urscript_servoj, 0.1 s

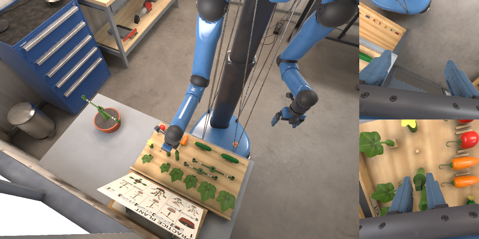R joints 17 3 91 -14 -94 -88, 423 -375 137, -8 -22 -97, -94 34 0, 26. L joints 0 -24 136 0 -112 0, 275 216 244, 0 0 -100, 0 100 0, 94. Torso joints 845. Base. Camera 813 -246 1158, -49 -7 -87, -11 99 -2
servoj([0.2951, 0.0542, 1.5860, -0.2384, -1.6474, -1.5314]) # right
rq_move(184) # right
servoj([-0.0006, -0.4212, 2.3763, -0.0027, -1.9527, 0.0000]) # left
rq_move(0) # left
set_torso([0.845])
set_base([0.000, 0.000, 0.0000])

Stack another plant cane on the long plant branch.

rq_move(255) # right
set_base([0.000, 0.000, 0.0003])
